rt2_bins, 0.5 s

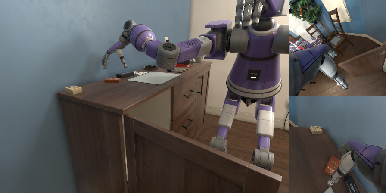R 365 -658 892, 0 1 -100, 54 -84 -1, 96, tips 15 -12 123, 21 106 124, 4 106 125, -13 107 122. L 519 -46 1062, 0 0 -100, -100 0 0, 96, tips 15 12 123, 21 -106 124, 4 -106 125, -13 -107 122. Camera 1053 -4 1033, -79 -52 -33, -55 84 -3

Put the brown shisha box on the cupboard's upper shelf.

0 128 113 103 127 128 127 0 128 128 128 128 128 128 128 128 128 128 128 128 128 128 128 128 128 128 0 128 128 128 128 128 128 128 128 128 128 128 128
